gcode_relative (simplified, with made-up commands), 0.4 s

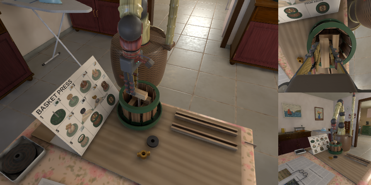R 404 212 998, -2 0 -100, -100 -2 2, 26. Base. Camera 852 516 1519, -60 -36 -71, -52 86 0

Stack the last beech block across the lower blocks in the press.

G91 G1 X-1.0 Y-0.9 Z-38.0 A0.0 B0.0 C0.0 S17.4
